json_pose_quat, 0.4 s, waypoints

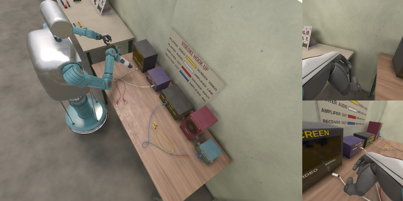R 545 -48 95, 51 17 -85, 31 -95 0, 15, tips 17 25 106, 17 68 108, 6 44 74. L 501 274 116, 45 -45 -77, -71 -71 0, 15, tips 17 -26 107, 17 -68 108, 6 -43 74. Base. Camera 81 -941 1196, 35 37 -86, 85 -51 13
{"right": {"position": [0.545, -0.048, 0.095], "rotation": [0.043, -0.949, -0.152, -0.275], "gripper": 0.015, "thumb": [0.017, 0.025, 0.106], "index": [0.017, 0.068, 0.108], "middle": [0.006, 0.044, 0.074]}, "left": {"position": [0.501, 0.274, 0.116], "rotation": [0.129, 0.868, -0.361, 0.315], "gripper": 0.015, "thumb": [0.017, -0.026, 0.107], "index": [0.017, -0.068, 0.108], "middle": [0.006, -0.043, 0.074]}, "base": [0.000, 0.000, 0.000]}

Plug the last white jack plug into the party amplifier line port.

{"right": {"position": [0.615, -0.046, 0.037], "rotation": [0.047, -0.946, -0.169, -0.273], "thumb": [0.017, 0.026, 0.107]}, "left": {"position": [0.501, 0.274, 0.115], "middle": [0.007, -0.044, 0.074]}}
